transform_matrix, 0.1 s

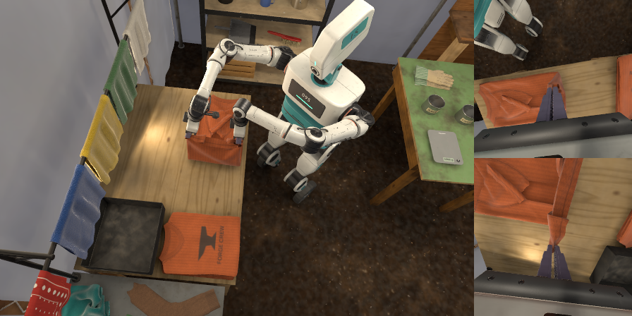R 618 -267 1026, 16 -19 -97, 73 68 -1, 7. L 457 -91 1022, -1 1 -100, 74 67 0, 3. Base. Camera 1011 414 2304, -34 -31 -89, -75 66 6
right matrix: -0.660 0.733 0.164 0.618 0.707 0.680 -0.195 -0.267 -0.254 -0.012 -0.967 1.026; gripper: 0.007
left matrix: -0.675 0.738 -0.008 0.457 0.738 0.675 0.007 -0.091 0.010 -0.001 -1.000 1.022; gripper: 0.003
base: 0.000 0.000 0.000

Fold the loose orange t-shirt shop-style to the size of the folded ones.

right matrix: -0.678 0.715 0.169 0.624 0.690 0.699 -0.190 -0.250 -0.254 -0.012 -0.967 1.026
left matrix: -0.694 0.720 -0.008 0.460 0.720 0.694 0.007 -0.079 0.010 -0.001 -1.000 1.022; gripper: 0.000
base: 0.000 0.000 -0.031
